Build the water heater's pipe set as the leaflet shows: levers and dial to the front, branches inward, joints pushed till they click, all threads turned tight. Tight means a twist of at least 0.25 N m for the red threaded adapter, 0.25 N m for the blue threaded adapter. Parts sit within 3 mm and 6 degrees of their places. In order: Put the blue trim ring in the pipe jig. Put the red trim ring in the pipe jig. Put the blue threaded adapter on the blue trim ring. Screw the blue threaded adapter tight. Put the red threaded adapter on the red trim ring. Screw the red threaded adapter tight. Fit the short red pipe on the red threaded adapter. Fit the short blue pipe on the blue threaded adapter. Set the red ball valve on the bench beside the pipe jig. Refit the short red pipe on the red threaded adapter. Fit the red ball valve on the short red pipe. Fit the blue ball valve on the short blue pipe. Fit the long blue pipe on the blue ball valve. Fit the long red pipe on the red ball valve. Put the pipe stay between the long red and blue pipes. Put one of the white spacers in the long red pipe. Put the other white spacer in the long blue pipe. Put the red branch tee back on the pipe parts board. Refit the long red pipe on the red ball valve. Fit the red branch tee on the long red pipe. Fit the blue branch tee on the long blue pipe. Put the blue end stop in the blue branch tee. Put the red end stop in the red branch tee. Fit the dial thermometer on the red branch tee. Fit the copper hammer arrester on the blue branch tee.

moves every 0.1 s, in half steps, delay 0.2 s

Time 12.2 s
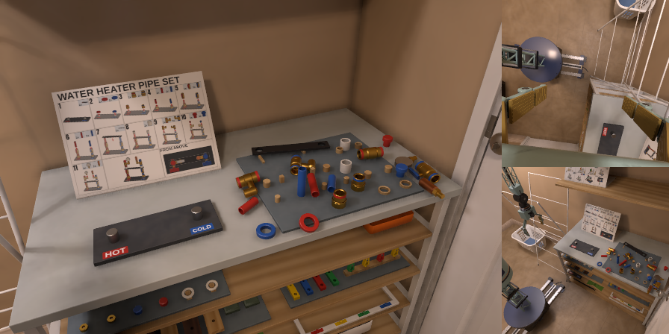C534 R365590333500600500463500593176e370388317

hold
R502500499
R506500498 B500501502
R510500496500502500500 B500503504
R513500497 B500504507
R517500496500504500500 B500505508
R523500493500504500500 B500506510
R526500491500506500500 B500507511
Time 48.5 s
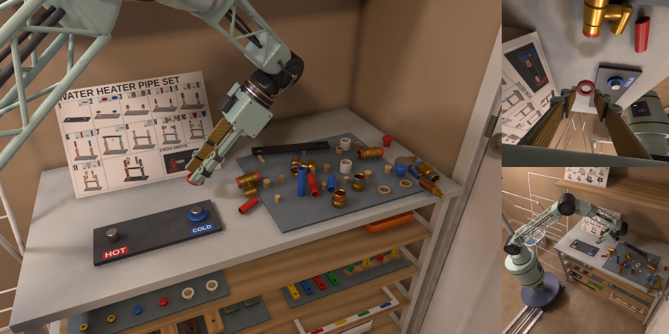C534 R456630444436574480529499404046e455498383

R420480429503508482500
R418482426501510483500
R418486426501510483500
R416490427501510483500
R417496429501510483500
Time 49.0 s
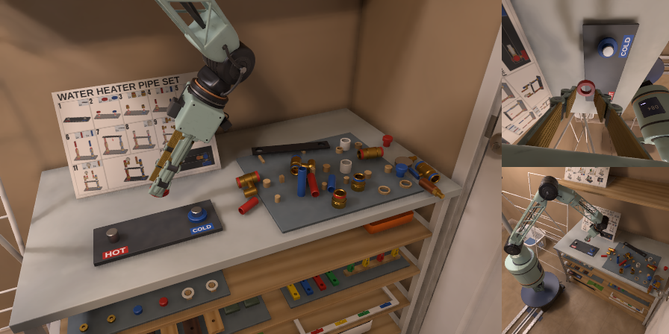C534 R435626426446584489519499402046e436470366

R421504430501508483500
R429512437501506486500
R443520449499506490500
R460528466
R479528481
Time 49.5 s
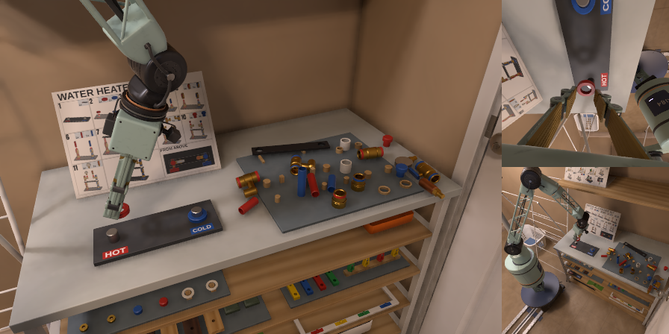C534 R416628409458591496511500401046e419455353

R493522495
R500512500500500500500
hold
hold
hold
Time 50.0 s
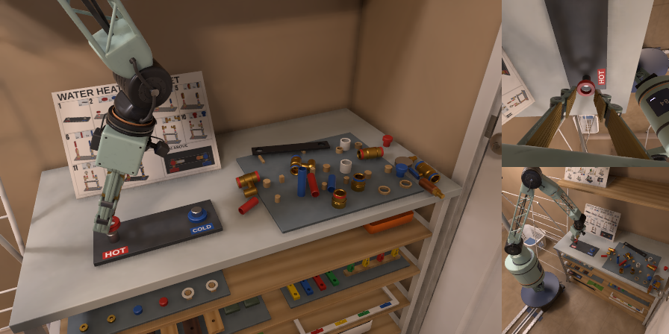C534 R413633406458590495510499401046e420456356

R500508500
R501518502
R501520502
R501514502
R500510500
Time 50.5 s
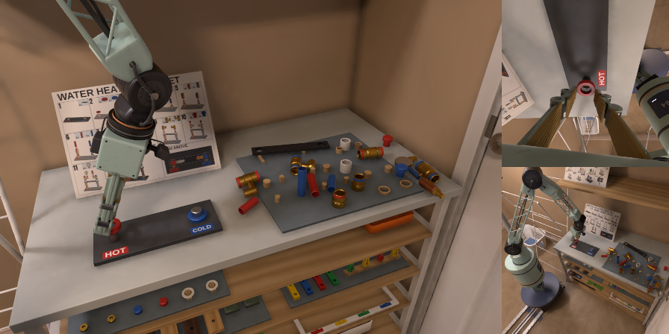C534 R413635407458590494510499401046e421458357

R500510500
R500510500
R500508500
hold
hold
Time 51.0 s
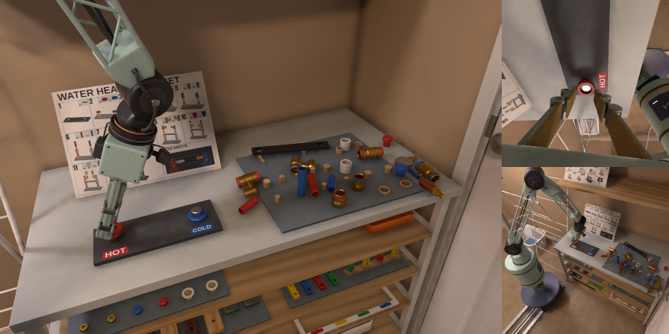C534 R413638407458590495510499401046e421459359

hold
hold
R500504500
R500510500
R500518500
R500524500
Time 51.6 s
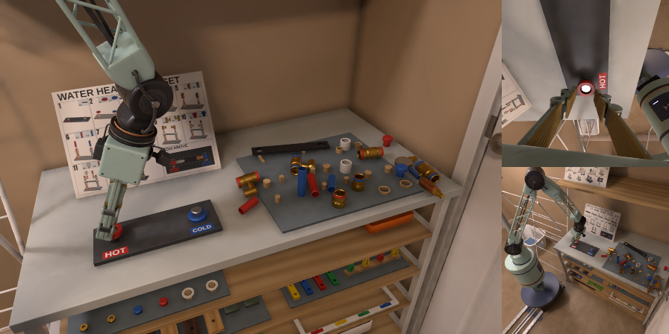C534 R413639406458591495510499401046e422460360

R501520502
R501514502
hold
R502504499
R502500499
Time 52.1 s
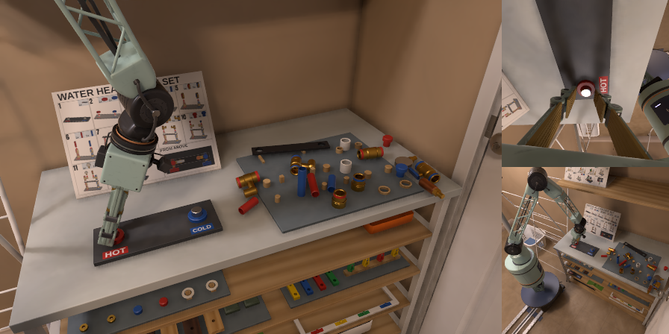C534 R413643407458590494510499401046e423462363

hold
R500500500500500500512
hold
hold
R500500500
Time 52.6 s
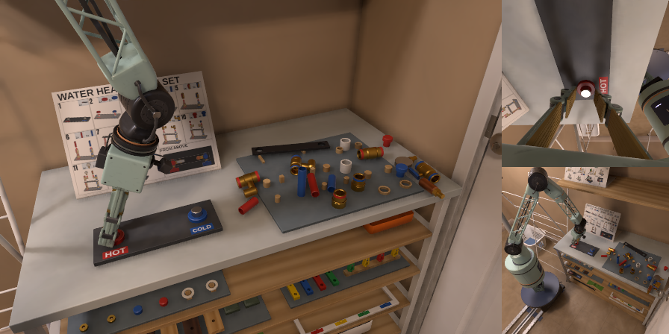C534 R413643407458591495510499401058e423462363

R503498500
R508484501
R515470503
R529458506
R545456512499500498494
R565454518500502497500
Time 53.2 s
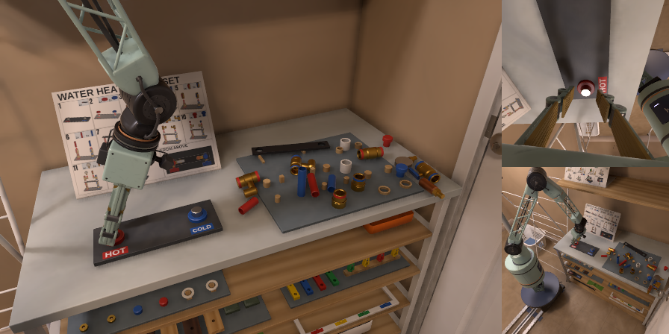C534 R415639407458591495510499401059e423459359

R583456523499502496500
R596460525499504493500
R599464529499504490500
R601466529499504490500
R604472532499506490500
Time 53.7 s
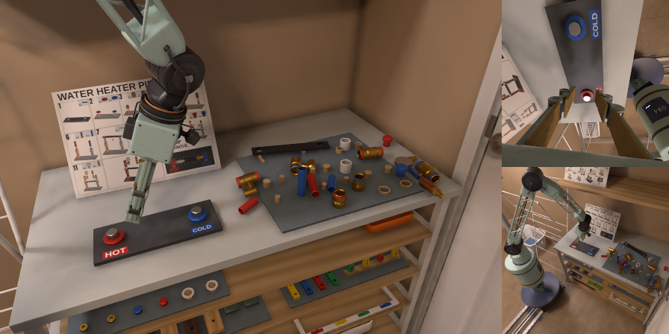C534 R435627412462592496508499400053e428458353

R604476532499506490500
R604478532500504487500
R607482532500504487500
R607484532501506486500
R610490532502506487500
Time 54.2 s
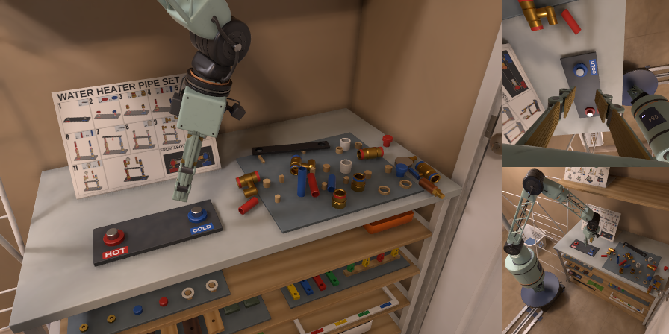C534 R462620420469595497504498400053e437461353

R605490533501506489500
R610494532500506487500
R607496532501506486500
R607498532501504486500
R608502533501504486500
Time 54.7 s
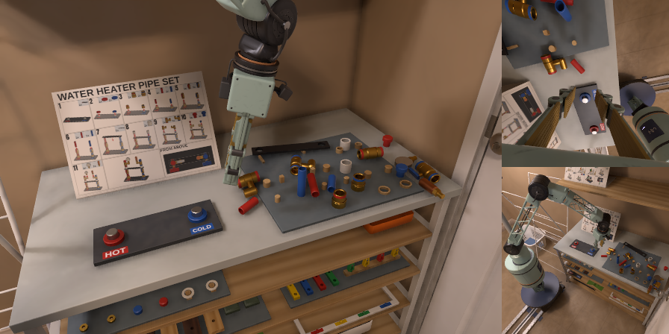C534 R490616428476597498498497400053e448469356

R608506533501506486500
R607508532502506487500
R607512532502506487500
R607516535501506486500
R608520533503506485500
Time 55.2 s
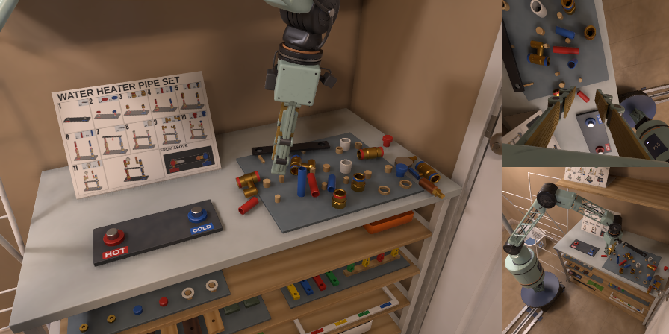C534 R519617436485599499493498400053e460481362

R607524532503506485500
R606528530503504485500
R603532533502504487500
R601538532502504487500
R596542528502504487500
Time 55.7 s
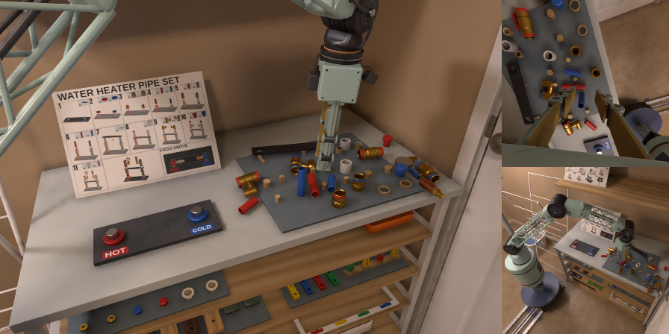C534 R549622445494600499488498401053e474499368

R580544526
R560546520502502493500
R535540512
R517530507
R505516503503500495500
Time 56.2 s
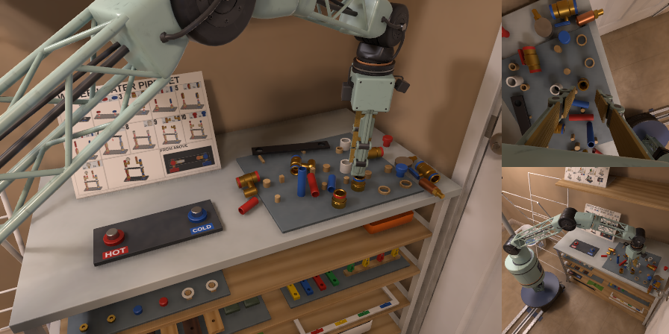C534 R567632450498600499486498401053e485519374

hold
hold
hold
R498514501
R498526501
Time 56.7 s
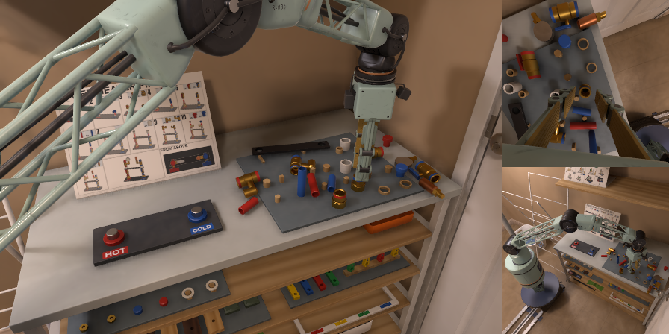C534 R568635450500600500486500401053e484518373

R498538501
R500536500
R500532500
R500526500
R500518500
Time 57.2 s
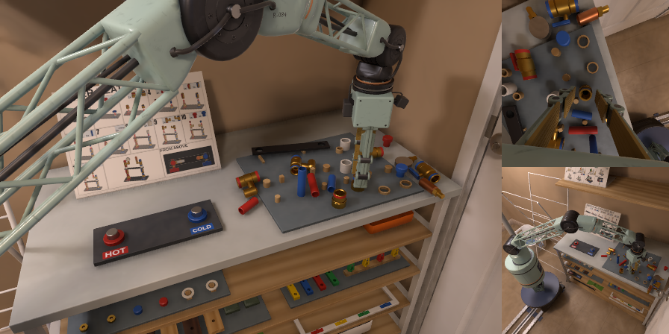C534 R568642451500600500486500401053e485522375

R500514500
hold
R500502500
hold
R500500500500500500473
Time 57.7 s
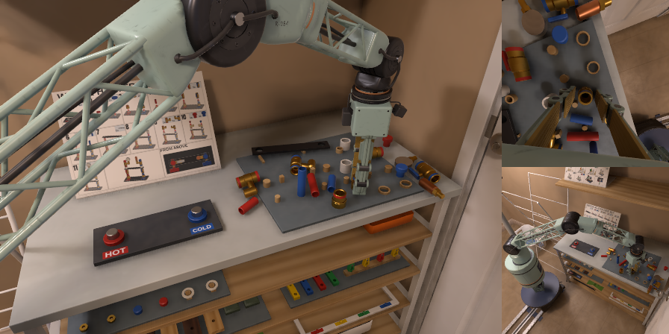C534 R568646451500600500486500401053e486523375

hold
hold
hold
hold
hold
hold
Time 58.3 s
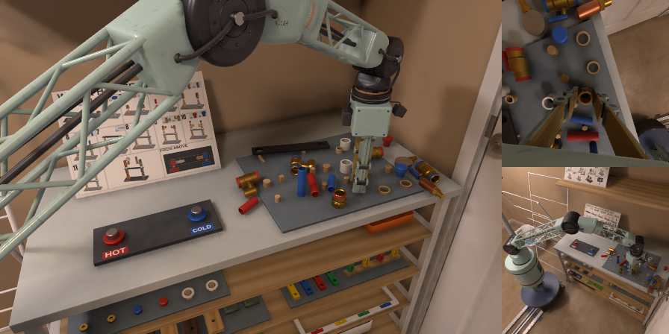C534 R568646451500600500486500401037e486522375

hold
R498482501
R497460500
R489430496500496500500
R476416494500492500500
R454414490498486501500
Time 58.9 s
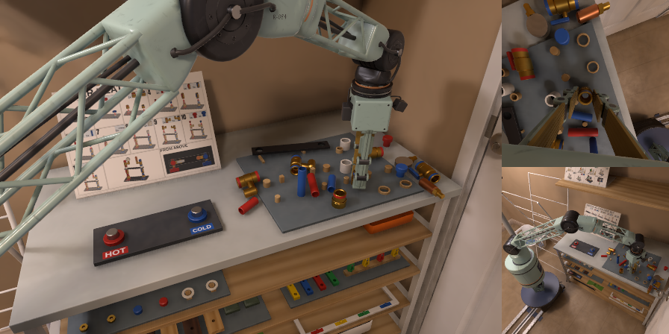C534 R566637450501600501488501401037e484518374

R433420484498482501500
R415434478497480503500
R403446476497478503500
R396462474497478503500
R393472474498478504500
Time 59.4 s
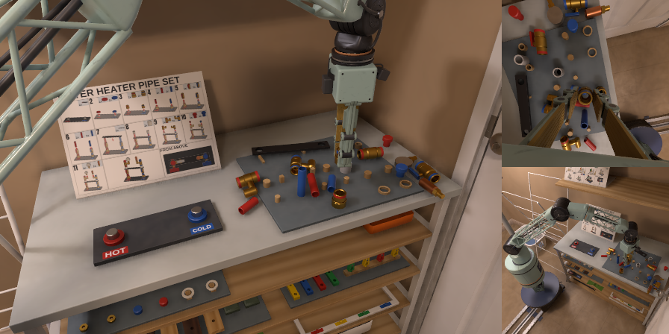C534 R549620446502600501503501400037e469494367

R391482472497478505500
R390490471497478505500
R389496472495478504500
R390500471497478503500
R390506473498478504500
